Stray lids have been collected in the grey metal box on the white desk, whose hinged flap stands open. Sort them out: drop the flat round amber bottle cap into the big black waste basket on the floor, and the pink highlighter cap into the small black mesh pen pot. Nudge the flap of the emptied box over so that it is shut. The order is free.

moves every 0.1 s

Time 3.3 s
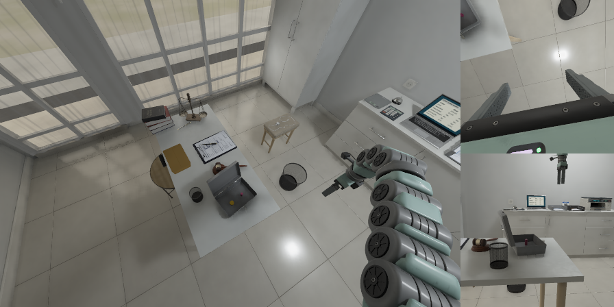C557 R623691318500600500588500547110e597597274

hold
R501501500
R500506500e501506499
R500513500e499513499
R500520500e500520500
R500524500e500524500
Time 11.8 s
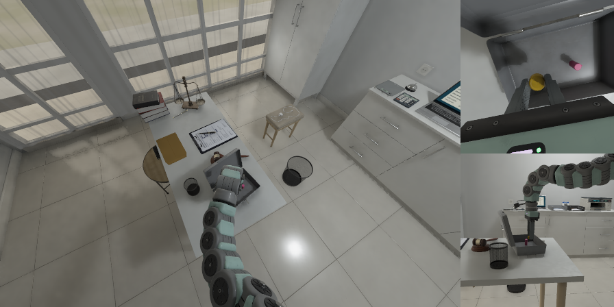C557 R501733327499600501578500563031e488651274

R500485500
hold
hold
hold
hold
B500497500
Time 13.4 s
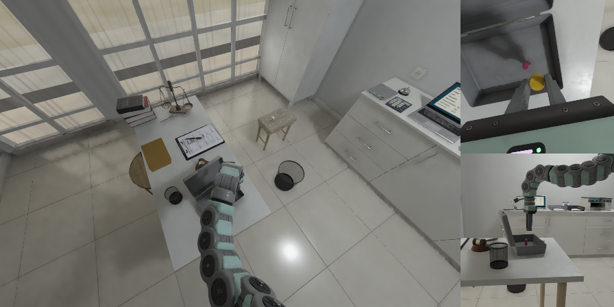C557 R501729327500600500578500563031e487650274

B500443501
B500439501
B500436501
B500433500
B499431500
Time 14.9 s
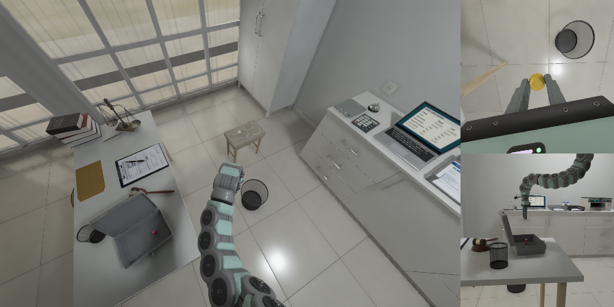C557 R501729327500600500578500563031e487650274

B500437500
B500441501
B499445501
B499449500
B500453500
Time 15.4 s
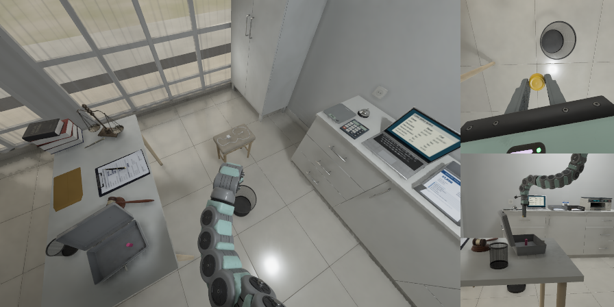C557 R501729327500600500578500563031e487650274

B500457500
B500462500
B499467501
B499473501
B500479500
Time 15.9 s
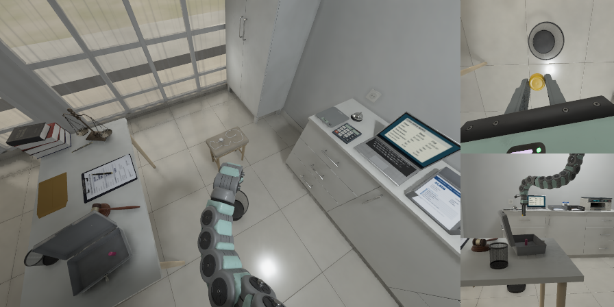C557 R501729327500600500578500563031e487650274

B500484500
B500490500
B500495500
hold
hold
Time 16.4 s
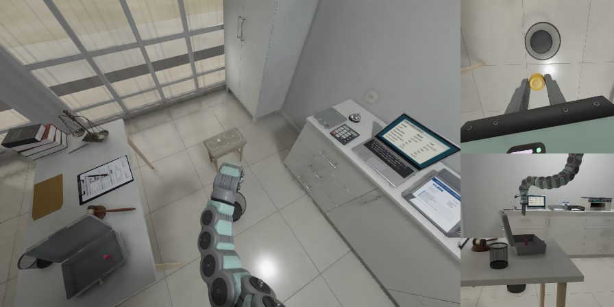C557 R501729327500600500578500563031e487650274

R499510506502501500500
R499522513505501501500
R499534519509502501500
R498541525512502501500
R498546528514502502500
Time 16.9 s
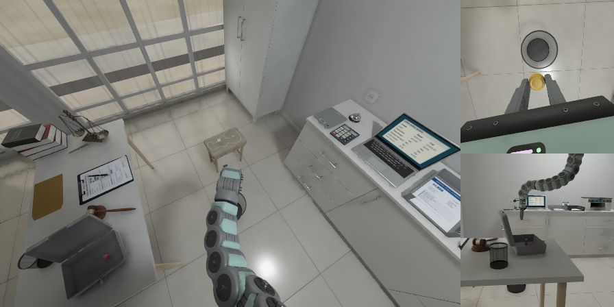C557 R500743334500600509579495561031e492656275

R498546530516503503500
R498548528516503503500
R496548526517503503500
R497544523518503502500
R498539518518504502500
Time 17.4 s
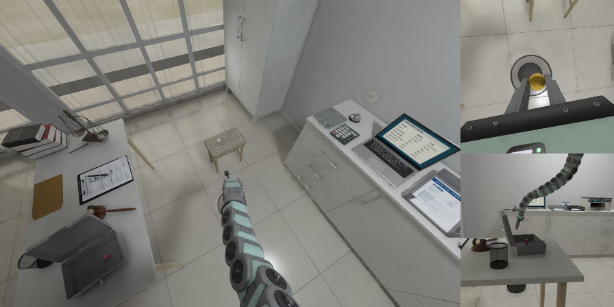C557 R499768349499594534583481553031e504668277

R498531512515503503500
R499521508511502502500
R500511504507502501500
hold
hold
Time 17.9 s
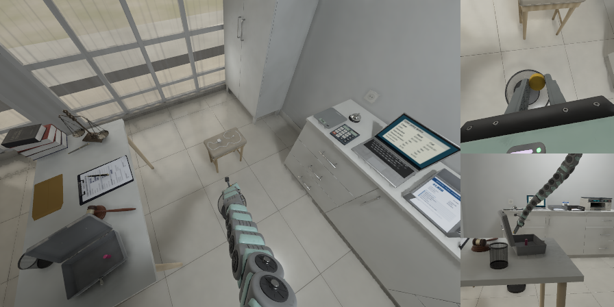C557 R499777352499587549585475546031e506674277

hold
hold
hold
hold
R500503501e501502502
R500508501e501507502
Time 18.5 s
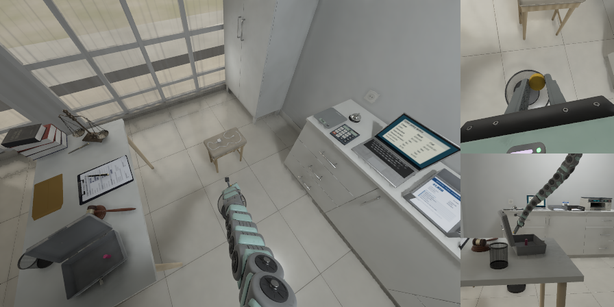C557 R499777353499587550585475546031e506674277

R500513500e500513500
R500517499e500517499
R500521500e500520501
R499525500e500521505
R499528500e498519510
